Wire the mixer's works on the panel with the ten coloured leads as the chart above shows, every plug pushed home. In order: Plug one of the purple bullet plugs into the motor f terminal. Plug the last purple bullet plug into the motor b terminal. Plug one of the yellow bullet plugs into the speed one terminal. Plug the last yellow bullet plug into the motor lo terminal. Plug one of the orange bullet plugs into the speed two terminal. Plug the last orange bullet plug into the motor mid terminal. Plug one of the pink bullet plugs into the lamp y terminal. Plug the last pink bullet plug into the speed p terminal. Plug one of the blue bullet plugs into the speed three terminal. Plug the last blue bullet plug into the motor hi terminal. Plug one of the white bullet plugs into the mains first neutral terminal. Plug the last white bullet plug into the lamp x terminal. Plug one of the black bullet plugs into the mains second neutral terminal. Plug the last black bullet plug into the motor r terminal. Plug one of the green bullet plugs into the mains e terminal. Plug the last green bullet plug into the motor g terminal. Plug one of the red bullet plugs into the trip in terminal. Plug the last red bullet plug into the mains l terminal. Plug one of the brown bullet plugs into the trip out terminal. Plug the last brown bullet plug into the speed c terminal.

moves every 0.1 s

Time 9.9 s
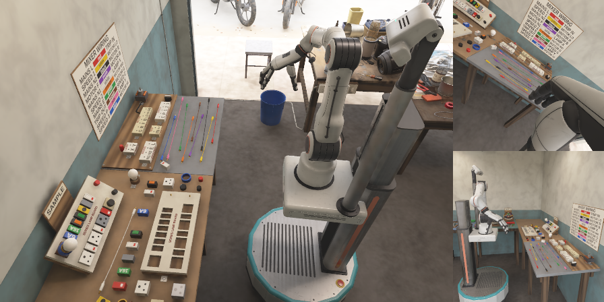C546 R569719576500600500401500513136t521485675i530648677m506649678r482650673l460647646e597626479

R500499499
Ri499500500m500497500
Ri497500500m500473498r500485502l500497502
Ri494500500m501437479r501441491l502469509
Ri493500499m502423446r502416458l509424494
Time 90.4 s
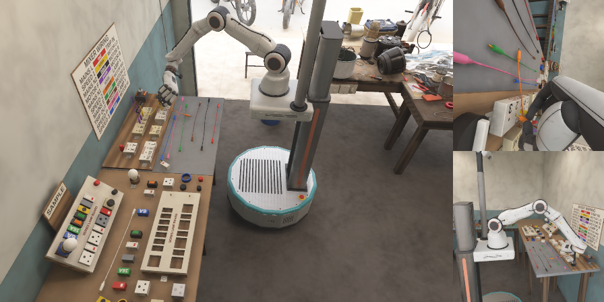C546 R403771613434560455557502418000t525553654i526577657m509564589r485562579l469560572e493658636

R505500502498500501500t503515492i503487492
R506500502497500501500
R506500503497500501500
R506501503497500501500
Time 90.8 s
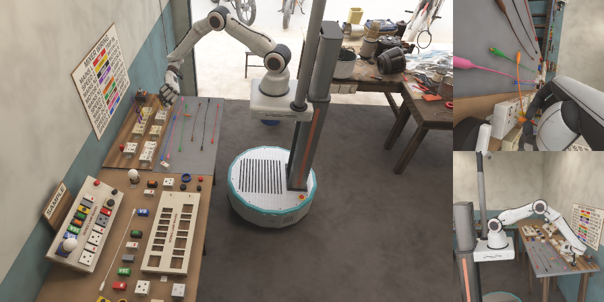C546 R405771614433557453557500418000t525553654i528577657m509564589r485562579l469560572e494659637

R505501503497500500500
R504501502498500500500
R502500501
hold
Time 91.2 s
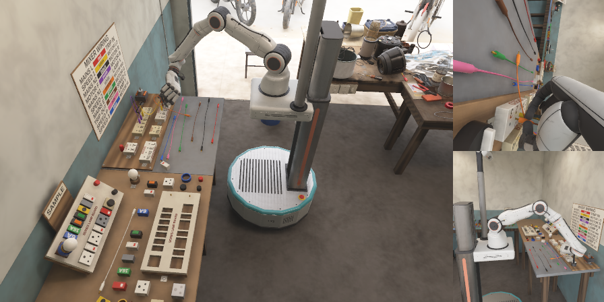C546 R406771614433555451557498418000t525553654i528577657m509564589r485562579l469560572e494660638

hold
hold
hold
hold
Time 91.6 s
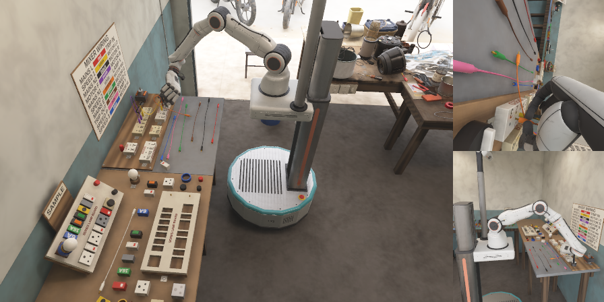C546 R406771614433555451557498418000t525553654i528577657m509564589r485562579l469560572e494660638

R502500501
R502501502t505522488i503479487m500500501r500499501l501499501
R501504502t506529482i505473481
R501506502
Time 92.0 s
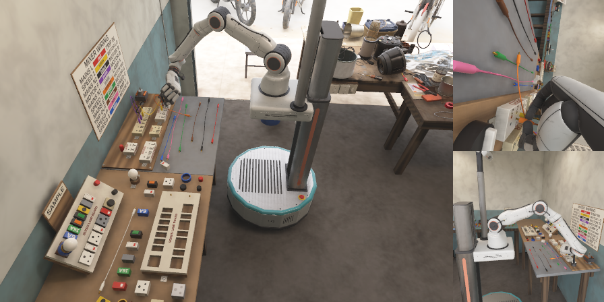C546 R406771615433555451557498418000t525553654i526577657m509564590r485561580l469559572e494660639

R502508502t506530481i506472480m500500499r500501499
R502509502
R502511503
R502511503t505529482i507471479
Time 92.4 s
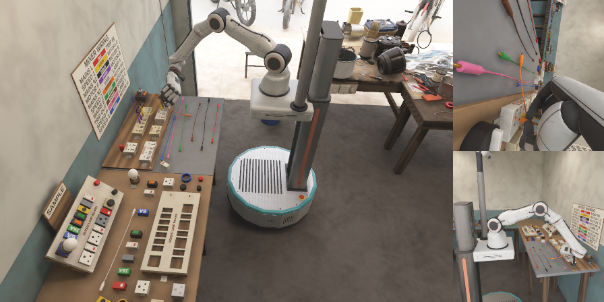C546 R406773615433555451557498418000t524554654i526578658m509564589r486561580l469559573e493662639

R502510503
R502511504
R501510503
R500508502
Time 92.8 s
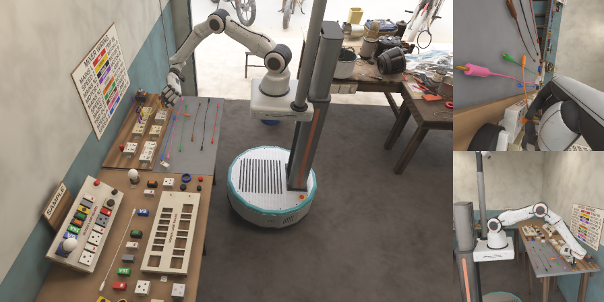C546 R407775616433555451557497418000t520555654i526579658m509564589r486561580l469559573e493663640

hold
hold
R500504500t504515493i503483490
R500501500t500499500i500499500
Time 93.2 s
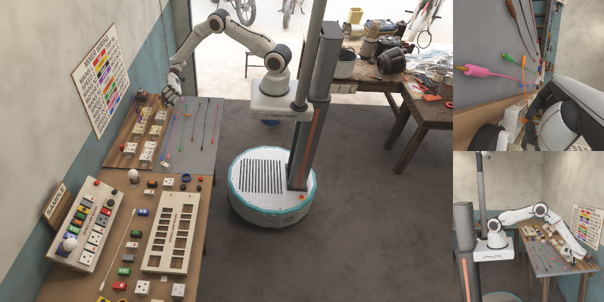C546 R407775616433556451557497418000t520555654i526579658m509564589r486561580l469559573e493663640

R500500500500500500500i500501500
R501499501t500498500i500502500
R508495506t500497500i500502500
R517488513t500497500i500503500
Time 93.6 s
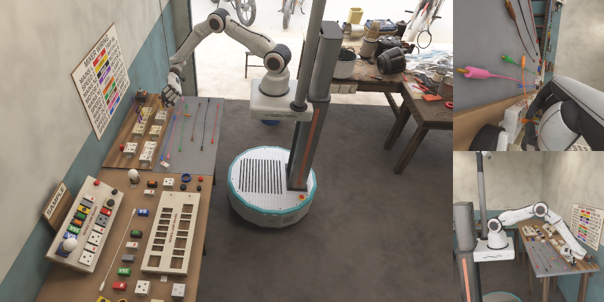C546 R408774617433556451557497418000t520553654i526581659m509564589r486561580l469559573e494662640

R530478519t502492501i499509499m500499506r500497504l500499502
R539471521501500499500t503494501i499507499m500499508r500498504l501497508
R545471514506499492500t503496501i499504499m500499508r500497509l500499506
R545475505512497483500t502499500i500500499m499500509r500500506l501499503
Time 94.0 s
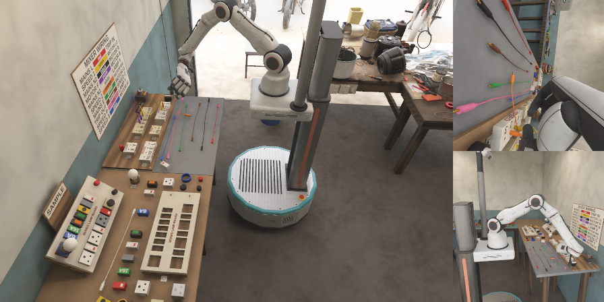C546 R424764625435560454557498418008t522546655i525588658m509563596r486559585l469556579e504647642

R538482495517496477500m499500508r500499503l501500502
R531488488519496475500t501500500m500500503r500500503l501500502
R525491482520497474500m500500503r500500503l500500504
R521492477520497474500r500500503
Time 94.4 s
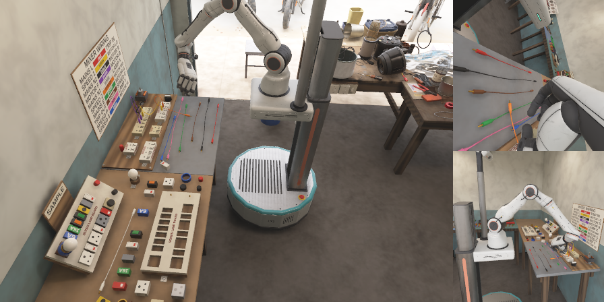C546 R439760622463588472559499420008t524546655i525588657m509562602r486558590l469557581e510634630

R516491469520497474500r500500503
R511491462520497475500m500500502r500499502l501500502
R504489451520497476500r500499502l501499501
R499489444518497479500l501499501
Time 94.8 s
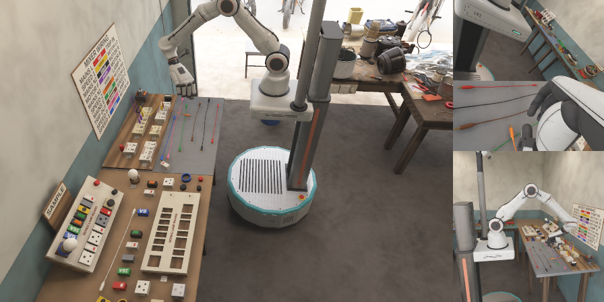C546 R446756606499600500562500422008t524546655i525588657m509562605r486557593l469556584e505633614

R496494445513498485500
R496499453507499491500
R497506468
R498511483
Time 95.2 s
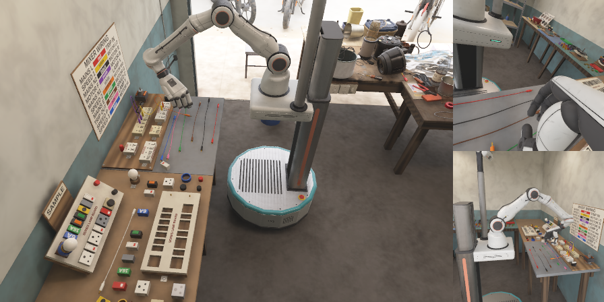C546 R444756587515598514564502423008t524546655i525588657m509562605r486557594l470555584e498640601

R499508495
R500502499
hold
R501500501500500500500
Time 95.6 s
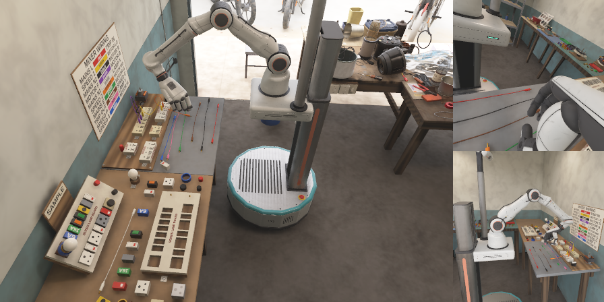C546 R444758585515598513564501423008t524546655i525588657m509562605r486557594l470555584e497641601

R501500501
hold
R501500502
R498505509500502501500
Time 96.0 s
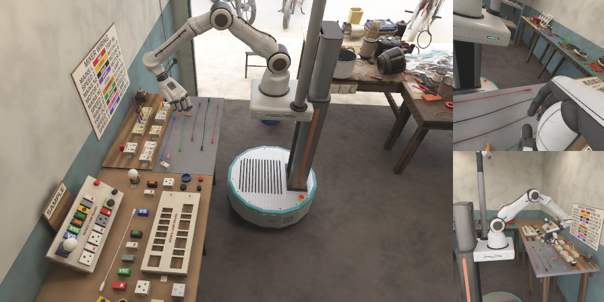C546 R444758585515598513564501423008t524546655i525588657m509562605r486557594l470555584e497642601

R495510517499506501500
R495512521499516500500
R495511521499525501500
R496510519500529502500
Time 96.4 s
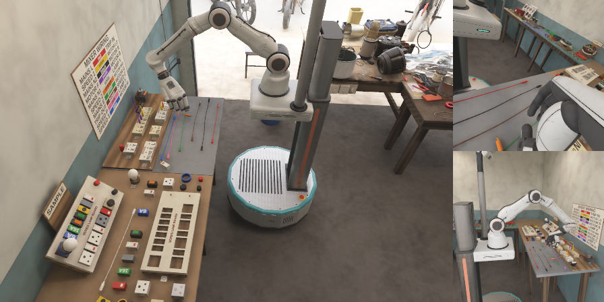C546 R442763592517598510549500413008t524546655i525588657m509562605r486557594l470555584e496643608

R496508517500531502500
R496508517500531502500
R496508518500530502500
R496510520500528502500
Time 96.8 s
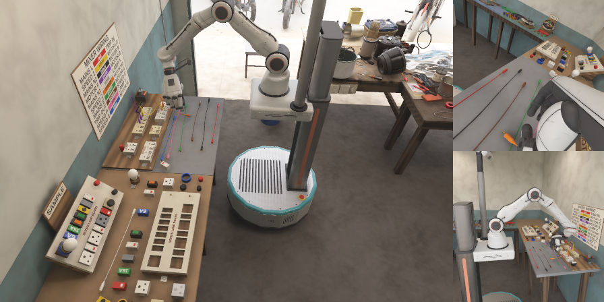C546 R439768600518598501499501400008t524546655i525588657m509562605r486557594l470555584e500639617

R496512521500523502500
R496512520500513502500
R496510516
R498505509
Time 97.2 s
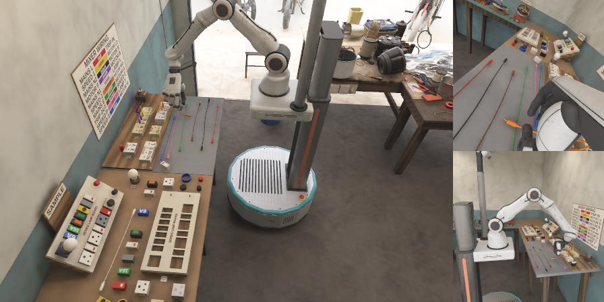C546 R437773609516599496478500403008t524546655i525588657m509562605r486557594l470555584e501640623

R500501503
hold
hold
R505507496
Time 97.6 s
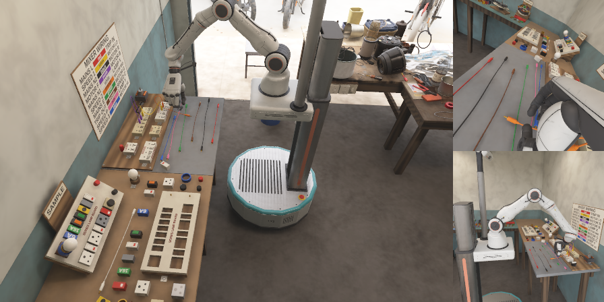C546 R437773609515599497478500402008t524546655i525588657m509562605r486557594l470555584e501640623

R510517492
R512525490
R511528491
R507525494
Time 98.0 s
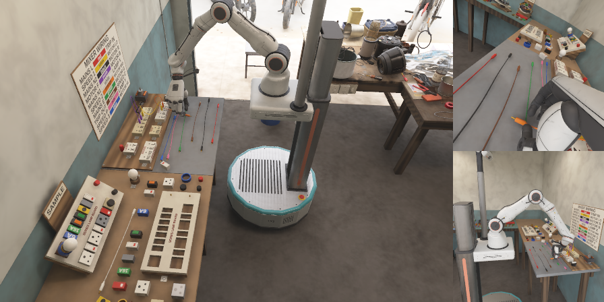C546 R440782606516599497478500402008t524546655i525588657m509562605r486557594l470555584e498643622

R504517498
R502508500
hold
hold
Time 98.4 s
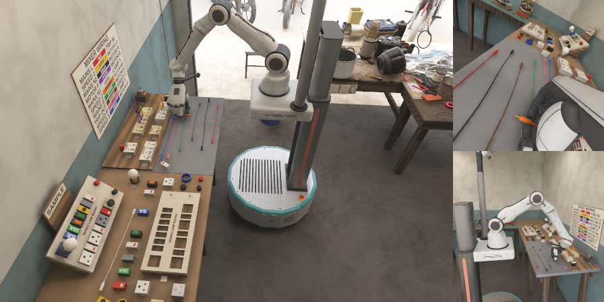C546 R441788605515599497478500402008t524546655i525588656m509562605r486557594l470555584e496646623

hold
R501501501
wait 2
Rt500505500i500496501
hold
Ri499501501
R502501501t500503500
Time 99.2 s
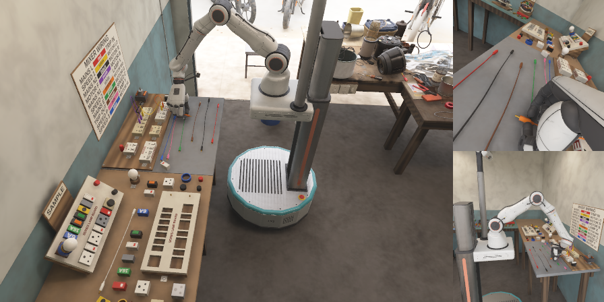C546 R441788605515599497478500402002t524551655i525586656m509562605r486557594l470555584e496646623

hold
Rt501503500i500502501
Rt501503500
Rt500503500
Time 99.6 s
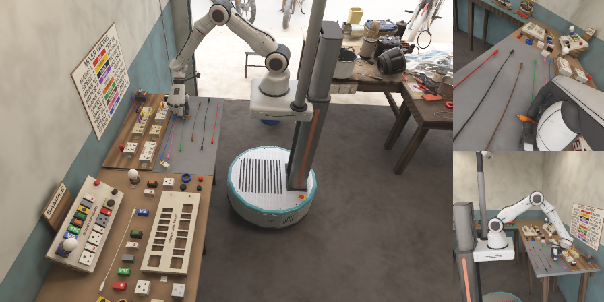C546 R441788605515599497478500402000t525553655i525587656m509562605r486557594l470555584e496646623

Rt500503500
Rt500503500
Rt500503500
Rt500503500
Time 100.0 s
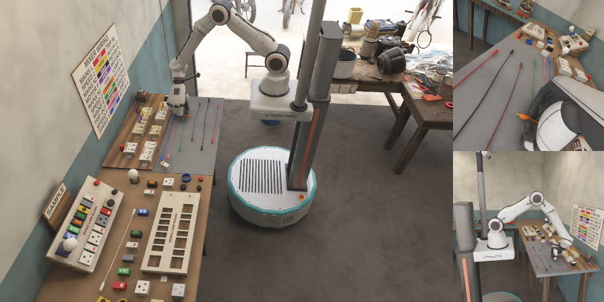C546 R441788605515599497478500402000t525557655i525587656m509562605r486557594l470555584e496646623

Rt500503500
Rt500504500
Rt500501499i500499500m500500499r500500499
Rt500504497i500495499m500500496r500501496l501501497
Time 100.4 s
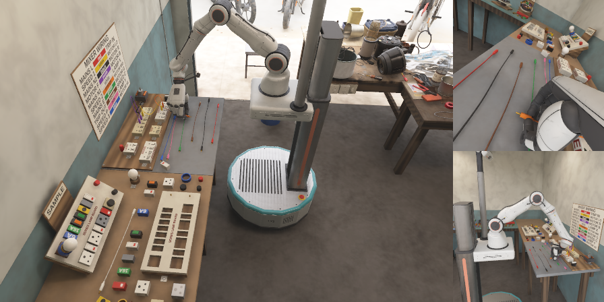C546 R441788605515599497478500402000t525559655i525587656m509562605r486557594l470555584e496646623

Rt501507495i501491497m500499495r500500496l501501496
Rm500500495r500500496
R501499501m500500495r500500496l501501496
R501497501m500500496r500500496
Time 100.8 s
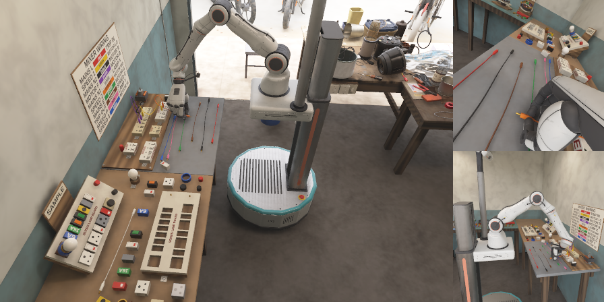C546 R441788605515599497478500402000t525560654i525585656m509562598r486557588l470557579e496646623

R501495500m500500496r500501496l500501497
R501493500m500500496r500501496l500501497
R501490500m500500496r500501496l500501497
R501487500m500500496r500501496l500501497
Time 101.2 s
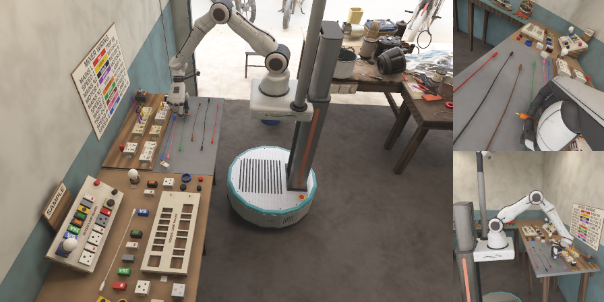C546 R442784605515599497478500402000t525560654i525585656m509562593r486558583l470558575e497644622

R501485500m500501496r499501496l500501497
R501484500
R501487501m500502498r499502498
R501494500
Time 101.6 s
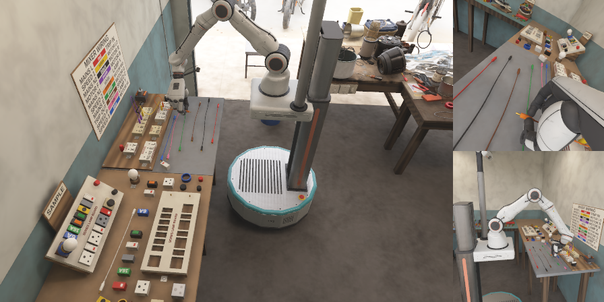C546 R442779605515599497478500402000t525560654i525585656m509564590r486560580l469559573e500640622

hold
hold
hold
R499489502t502511494i502489495r500501500
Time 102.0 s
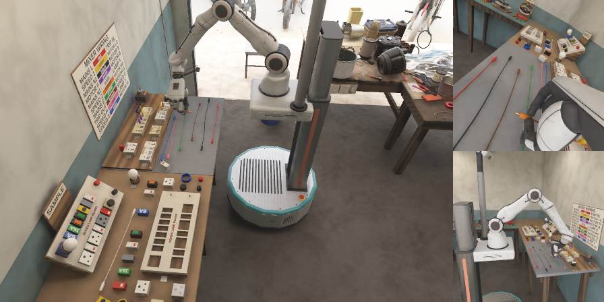C546 R442779605515599497478500402000t525560654i525585656m509564589r485560580l469559573e500640621

R496477505500499501500t502512493i502488494
R489466513501493507500t502513493i502488494r500501499
R482463519502487514500
R478466521502483520500
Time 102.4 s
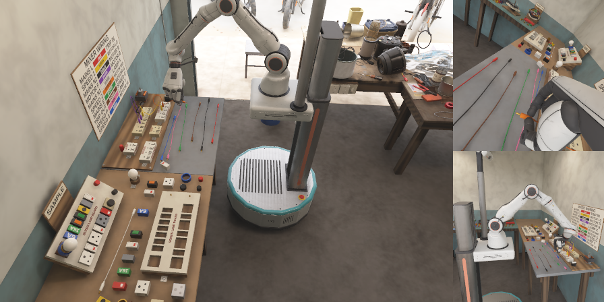C546 R434764611500600500492500400000t525560654i525585655m509564589r486561579l469559572e506634621

R479474520501482522500
R478481518499482524500
R478484515497482524500
R477487512496482524500
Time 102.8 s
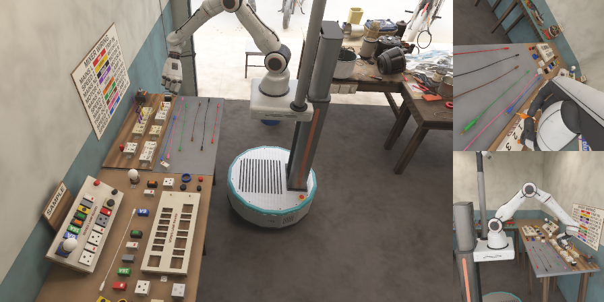C546 R423755618465593493520500402000t525560654i525585655m509564589r486561579l469559572e510631624

R476489509495482524500
R474491506493482524500
R471491502491483523500
R464493495489483522500
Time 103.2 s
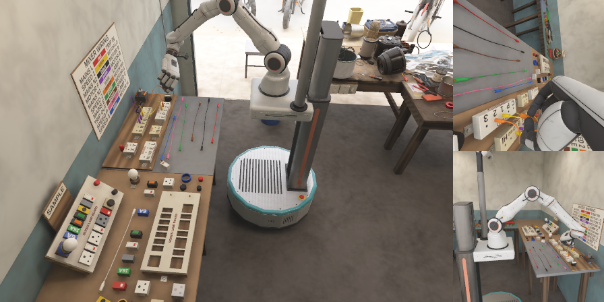C546 R411751619442577474543502410000t525560654i525585655m509564589r486561579l469559572e506637630

R458495488488484520500
R452498479492490513500
R450502472496495507500
R452511467
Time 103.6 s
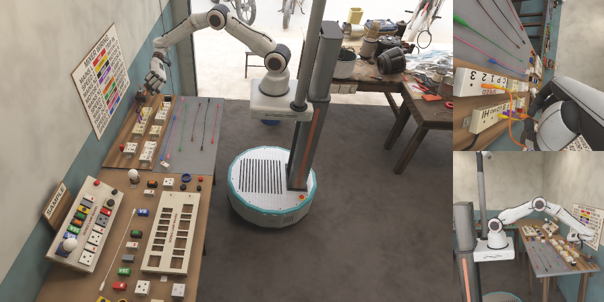C546 R390748610434560455558501418000t525560654i525585655m509564589r486561579l469559572e493655631

R459523469
R475535480
R492540493
R502534500
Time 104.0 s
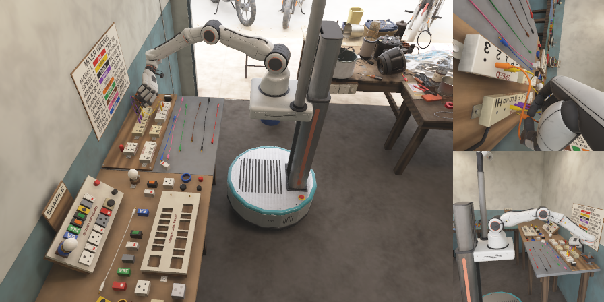C546 R377762602434560454558501419000t525560654i525585655m509564589r486561579l469559572e485672628

R504522502
R504511502
R502503500
hold
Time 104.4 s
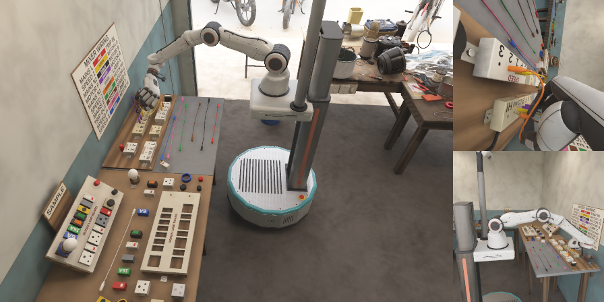C546 R378769602434559455557502418000t525560654i525585655m509564589r486561579l469559572e485675629

hold
R499502497
R498504495
R498504494
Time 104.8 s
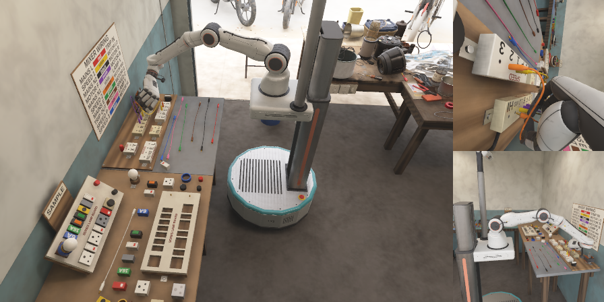C546 R378770601434560455557502418000t525560654i525585655m509564589r486561579l469559572e484676628

R499503495
R500503496
R500502498
R500502500
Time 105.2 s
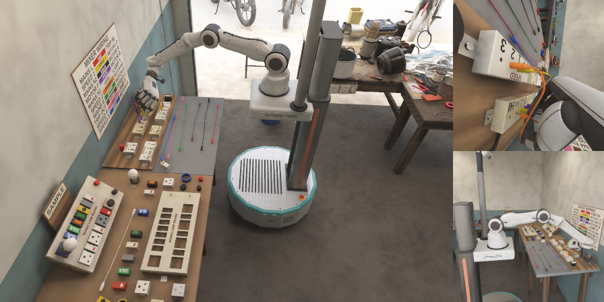C546 R377771600434560455557502418000t525560654i525584655m509564589r486561579l469559572e484677628

R501501502
R502500503
R502500503
R503500503499500500500
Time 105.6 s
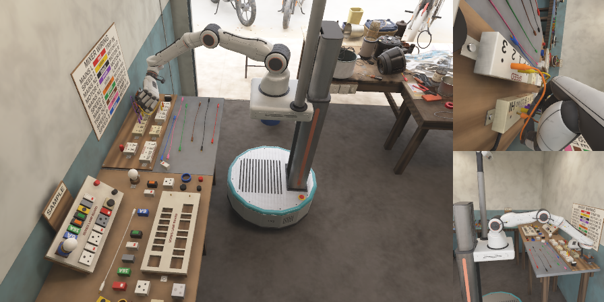C546 R377771601434560455557501418000t525560654i525585655m509564589r486561579l469559572e484677628

R504500503498500501500
R505501504496500501500
R505501504495500501500
R505501503496500500500
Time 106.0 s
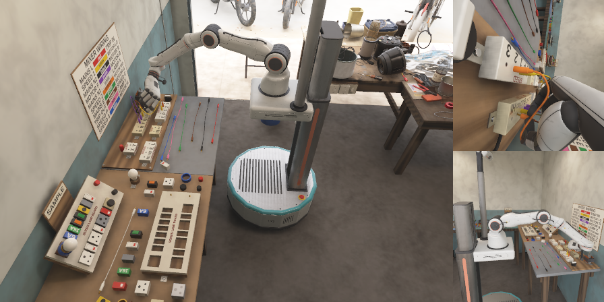C546 R379771602433556452557497418000t524560654i525584655m509564589r486561579l469559572e484679630

R505501502496500500500
hold
hold
hold
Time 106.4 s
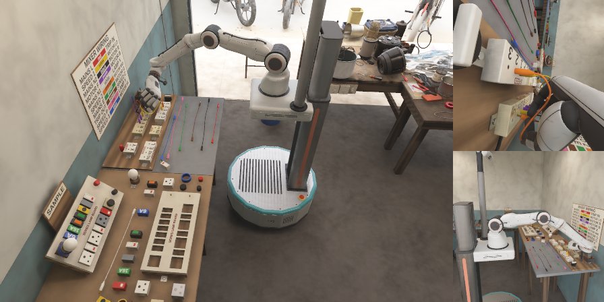C546 R379771602433555450557495418000t524560654i525585655m509564589r486561579l469559572e484680631

R501500499
hold
R501501499
R500501498
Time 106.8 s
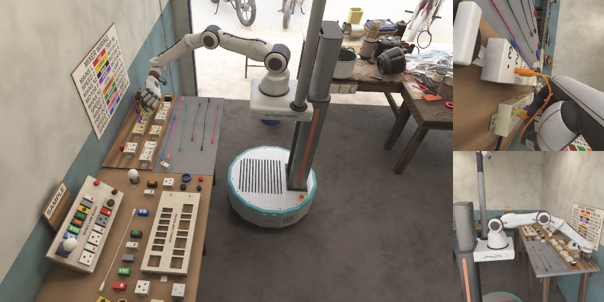C546 R379771602433555450557495418000t524560654i525585655m509564589r486561579l469559572e484680631

R501502499
R502502500500500500500
R503502501
R503502501
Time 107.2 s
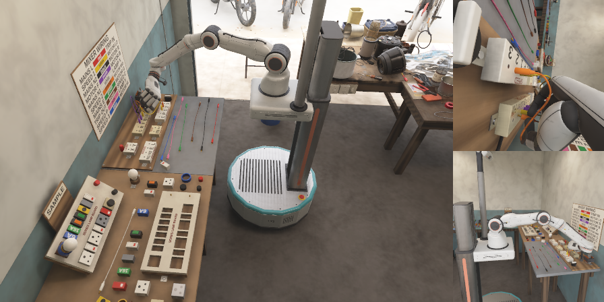C546 R379771602433556450557495418000t524560654i525585655m509564589r486561579l469559572e484680631

hold
hold
R503502500t504520488i504480490r500500501
R504503501t505527482i505474485
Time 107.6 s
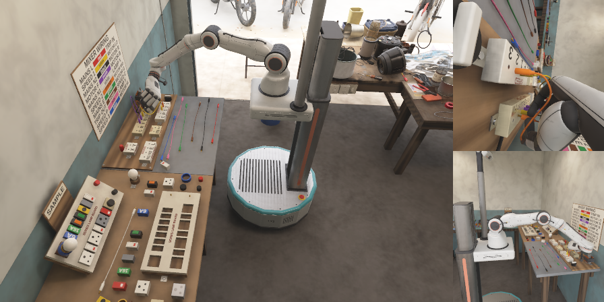C546 R379771602433556450557495418000t524560654i525585655m509564589r486561580l469559572e484680631

R504505501t506527482r500501500
R503508501t506528481i505473483
R503510501
R503511502
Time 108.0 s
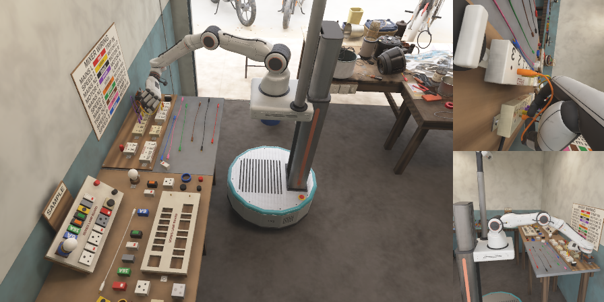C546 R379772602433555450557495418000t522561654i526585656m509564589r486561580l469559573e484681631

R504513502
R504515502
R505516503
R505517503
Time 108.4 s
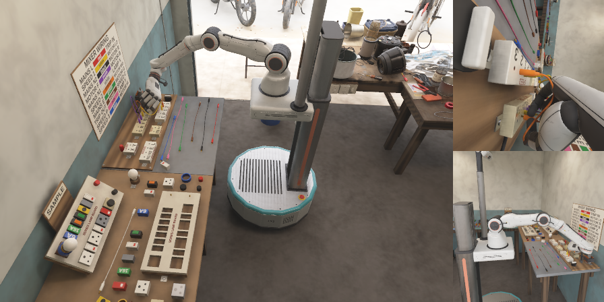C546 R379773603433556450557495418000t519562653i525585656m509564589r486561580l469559573e484683631

R504516503
R503515502
hold
hold
R502508501t510523486i505474485m500500501r499499500
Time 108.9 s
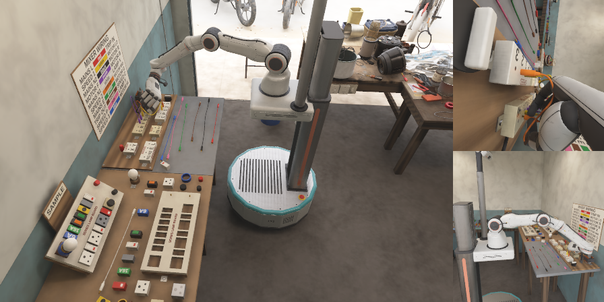C546 R379774603434556450557494418000t518562652i525586656m509564589r486561580l469559573e484683631

R501502500t508508494i503484492m500498507r500497504l501498505
R501501500t505491500i500496498m500497511r500497510l502497510
R501501500t504485502i499501500m500500509r500497512l501498507
R501496499501500503500t504485502i500503501m500500504l500499503
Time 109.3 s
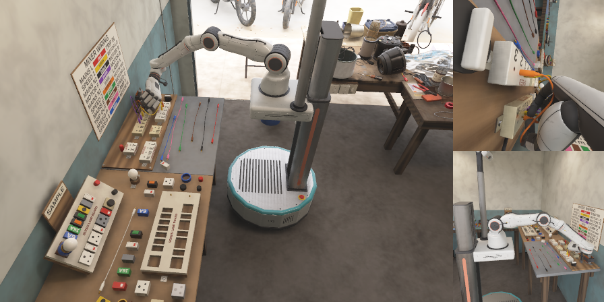C546 R379774603434556450557494418000t523558652i526584655m509561598r486558587l470556579e484682631

R502490498503500504500i499503502m500500503r500499504l500500502
R504487496503499504500t501494501i499502501m500500503r500500502
R504487496503499503500t500498501i499501501m500500503l500500502
R503491498502500502500t499501500i500499500m500500503l500500502
